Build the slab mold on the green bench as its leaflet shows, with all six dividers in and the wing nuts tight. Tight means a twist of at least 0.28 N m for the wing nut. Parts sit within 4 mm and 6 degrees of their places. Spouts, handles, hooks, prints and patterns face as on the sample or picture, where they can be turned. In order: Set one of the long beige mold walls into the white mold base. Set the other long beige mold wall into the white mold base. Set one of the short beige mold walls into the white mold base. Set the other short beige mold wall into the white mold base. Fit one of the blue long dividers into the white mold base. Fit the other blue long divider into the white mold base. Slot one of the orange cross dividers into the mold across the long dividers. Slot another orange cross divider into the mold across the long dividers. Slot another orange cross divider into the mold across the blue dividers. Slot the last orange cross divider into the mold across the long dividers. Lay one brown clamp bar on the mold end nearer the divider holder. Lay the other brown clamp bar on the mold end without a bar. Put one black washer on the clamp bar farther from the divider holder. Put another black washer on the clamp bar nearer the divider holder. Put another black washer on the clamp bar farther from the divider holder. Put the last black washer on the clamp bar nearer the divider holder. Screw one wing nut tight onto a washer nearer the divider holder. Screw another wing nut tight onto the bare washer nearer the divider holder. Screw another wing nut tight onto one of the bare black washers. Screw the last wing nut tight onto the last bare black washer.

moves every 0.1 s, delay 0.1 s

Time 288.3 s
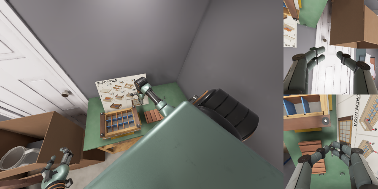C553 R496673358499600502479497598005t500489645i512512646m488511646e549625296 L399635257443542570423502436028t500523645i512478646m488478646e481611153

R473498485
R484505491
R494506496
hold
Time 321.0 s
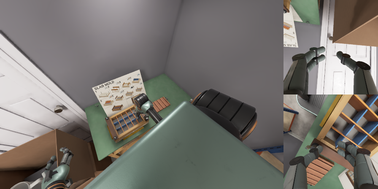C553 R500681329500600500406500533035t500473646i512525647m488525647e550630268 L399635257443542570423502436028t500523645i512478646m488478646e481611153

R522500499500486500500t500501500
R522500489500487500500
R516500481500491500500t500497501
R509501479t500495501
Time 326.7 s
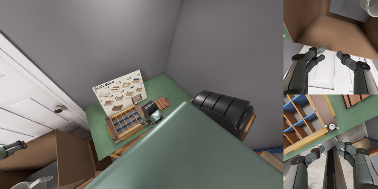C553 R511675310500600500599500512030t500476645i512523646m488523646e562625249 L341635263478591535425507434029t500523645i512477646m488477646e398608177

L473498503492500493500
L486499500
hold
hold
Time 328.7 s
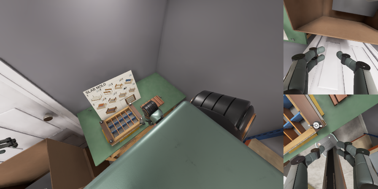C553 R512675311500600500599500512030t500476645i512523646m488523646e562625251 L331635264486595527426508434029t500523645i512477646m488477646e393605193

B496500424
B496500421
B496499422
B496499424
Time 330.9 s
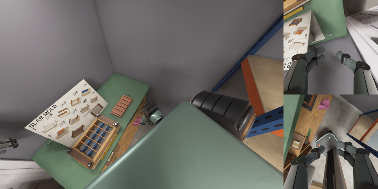C553 R511676310500600500599500512030t500476645i512523646m488523646e563625250 L331636264486595527426507434029t500523645i512477646m488477646e393605196

R501520500e500522501 L501520499e500521501
R502520499e500522500 L501519499e500521501
R501521499e500522500 L501520500e500522501
R501520500e499522501 L501519500e500521501
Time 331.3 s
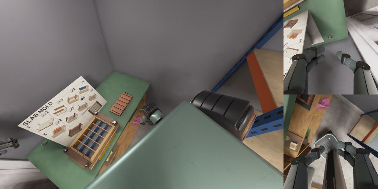C553 R511677310500600500599500512030t500476645i512523646m488523646e563625250 L331637264486595527426507434029t500523645i512477646m488477646e393605196

R501517500e499522501 L502516500e499520501
R501511500e500518501 L502510500e498516501
R501503500
L501498499
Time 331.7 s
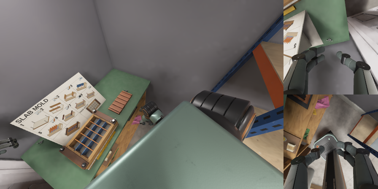C553 R511675310500600500599500512030t500476645i512523646m488523646e563625250 L331635264486595527426507434029t500523645i512477646m488477646e393605196

hold
hold
hold
L499508504
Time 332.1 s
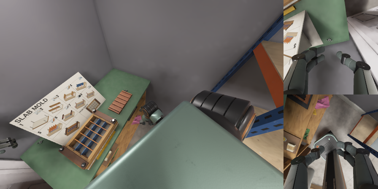C553 R511675311500600500599500512030t500476645i512523646m488523646e562625250 L331635264486595527426507434029t500523645i512477646m488477646e392605196

L496517508
L493529512
L491536515
L490543518
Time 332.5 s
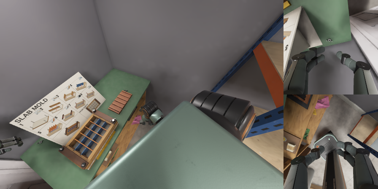C553 R511675311500600500599500512030t500476645i512523646m488523646e562625250 L328643268486595527426508434029t500523645i512477646m488477646e394606200

L490542518
L490540517
L491535514
L495528510
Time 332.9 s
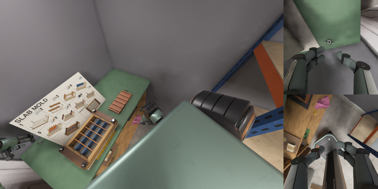C553 R511675310500600500599500512030t500476645i512523646m488523646e563625250 L324661275486595527425508434029t500523645i512477646m488477646e396606210

L499518504
L500509501
hold
hold
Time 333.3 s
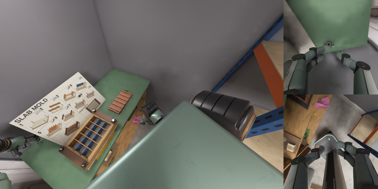C553 R511675310500600500599500512030t500476645i512523646m488523646e563625250 L322668277486595527426508434029t500523645i512477646m488477646e396604216

hold
hold
hold
L502498498
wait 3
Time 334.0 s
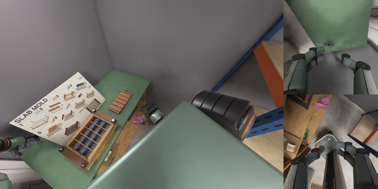C553 R511675310500600500599500512030t500476645i512523646m488523646e563625250 L323668277486595527426507434029t500523645i512477646m488477646e396604215

L501508501500503500500
L501517502500506500500
L501522502
L501520501
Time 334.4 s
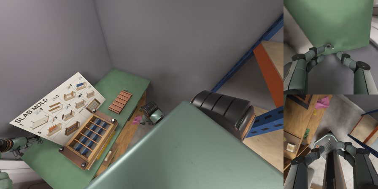C553 R511675311500600500599500512030t500476645i512523646m488523646e562625250 L323672277487595527423507437029t500523645i512477646m488477646e395603217

L501514499
L501508499
L501502499
hold
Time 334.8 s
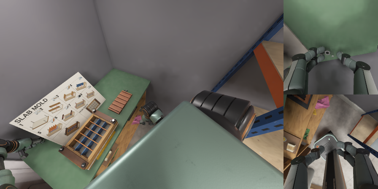C553 R511675310500600500599500512030t500476645i512523646m488523646e563625250 L322678277487595527422508438028t500523645i512477646m488477646e394601220

Lt500501501
Lt500498500i500501500m500501500
Lt500495499i500504499m500504499
Lt500493498i500506499m500506499
Li500505499
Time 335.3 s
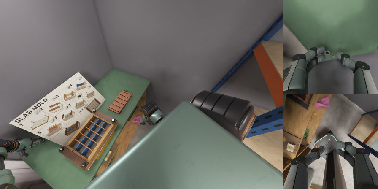C553 R511675311500600500599500512030t500476645i512523646m488523646e562625250 L322678278487595527422507438024t500521645i512479646m488479646e394601220

hold
Lt500500501i500502500m500501500
hold
Li500502500
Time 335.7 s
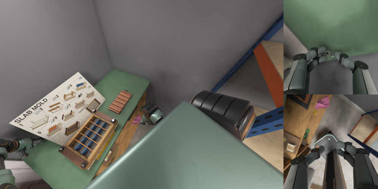C553 R511675310500600500599500512030t500476645i512523646m488523646e562625250 L322678278487595527422508438018t500517644i512481646m488483645e394601220

Lt500499500i500503500
Lm500501500
hold
Lt500498500
L501500498
L503500492i500503500
L505500485i500504499m500501500
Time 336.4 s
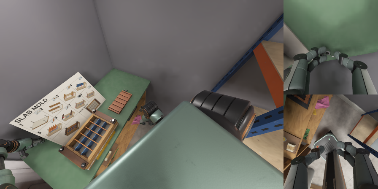C553 R511675310500600500599500512030t500476645i512523646m488523646e562625250 L322678278487595527422508438017t500517645i512481646m488484645e394601220

L506500480t500498499
L506500479
R501499499 L507500480i500503500
L507500480
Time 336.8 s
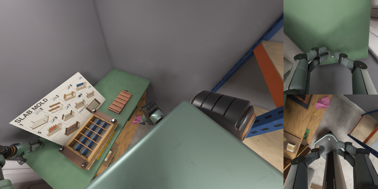C553 R511675311500600500599500512030t500476645i512523646m488523646e562625250 L324678270487595527422508438016t500516644i512482646m488484645e397606212

L507500481
L505500483
L503500490m500501500
L502500495
